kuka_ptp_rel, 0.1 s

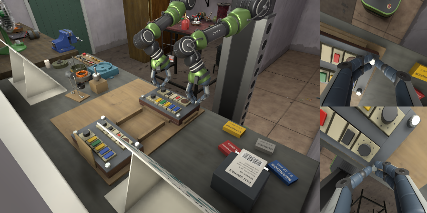R joints -7 26 50 31 -100 53, 554 -104 69, 1 -1 -100, 68 -73 1, 5, tips 0 -12 146, 12 10 147, -12 10 147. L joints -19 25 51 -31 -101 -53, 552 113 69, 0 -2 -100, -29 96 -1, 5, tips 0 11 145, 12 -11 146, -12 -11 147. Torso joints 841. Base. Camera 1167 508 558, -57 -58 -59, -70 72 -3

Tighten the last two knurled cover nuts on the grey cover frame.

R: PTP_REL {A1 0.18, A2 -2.92, A3 4.22, A4 1.41, A5 6.51, A6 9.66}
R: GRIP(2.2)
R: SET_thumb({thumb_x 0.0, thumb_y 1.1, thumb_z -0.6})
L: PTP_REL {A1 -0.21, A2 -2.84, A3 4.29, A4 -1.71, A5 6.23, A6 -9.88}
L: GRIP(2.6)
